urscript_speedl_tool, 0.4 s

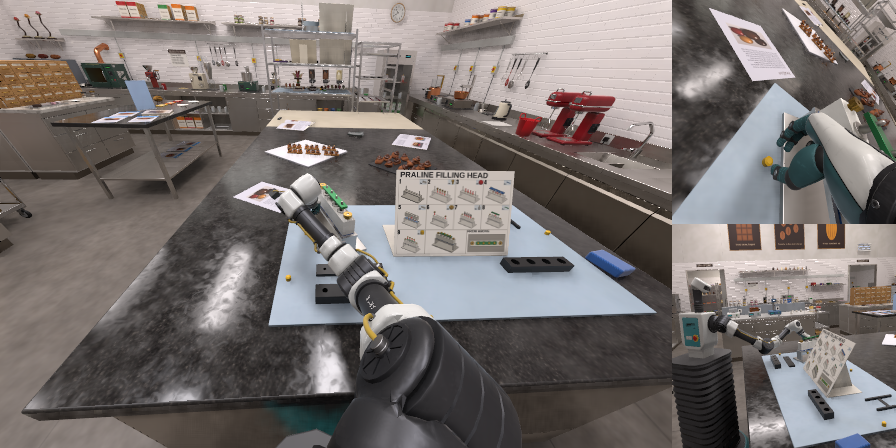R -99 498 700, 0 100 0, -6 0 100, 28, tips 15 26 125, 24 68 125, 6 68 126, -10 40 66, -22 39 60. Base. Head -58 34. Camera 563, 2 58 81, 100 -3 0

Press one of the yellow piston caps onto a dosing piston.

speedl(in_tool([0.005, 0.000, 0.061, 0.00, 0.00, 0.00]), a=5)
rq_move(181)
set_thumb([0.000, 0.000, 0.000])
set_index([0.000, 0.000, 0.000])
set_middle([0.000, 0.000, 0.000])
set_ring([0.000, 0.000, 0.000])
set_little([0.000, 0.000, 0.000])
set_base([0.000, 0.000, 0.000])
set_head([0.00, 0.00])
